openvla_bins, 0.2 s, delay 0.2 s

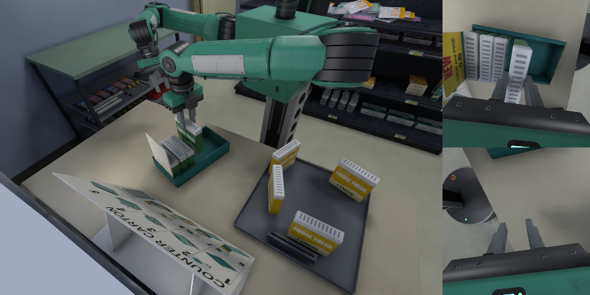R -242 -248 888, 23 84 48, -73 48 -48, 34. L -109 -81 699, 0 70 71, 73 -49 48, 28. Base. Camera 617, -1 -70 -71

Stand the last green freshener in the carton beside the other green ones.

128 128 128 128 128 128 79 128 134 134 123 125 131 1 128 128 128
